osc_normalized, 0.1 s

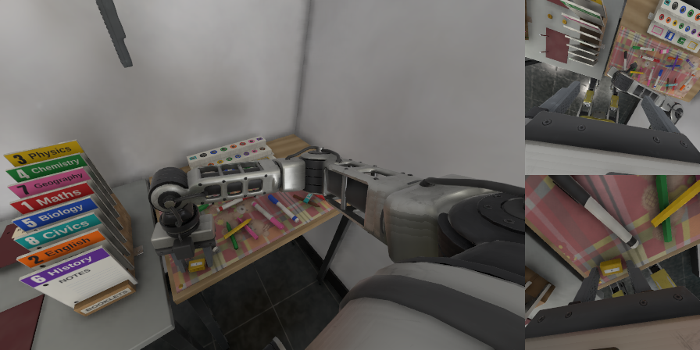R 367 -49 21, -13 6 -99, -40 -92 0, 48. L 433 -11 420, 0 0 -100, 0 -100 0, 110. Base. Head -36 40. Camera 109 -49 459, 62 -45 -64, -58 -81 0

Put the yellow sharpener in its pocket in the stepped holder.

[0.000, 0.000, 0.000, 0.000, 0.000, 0.000, 0.42, 0.000, 0.000, 0.000, 0.000, 0.000, 0.000, -1.00, 0.000, 0.000, 0.000, 0.000, 0.000]
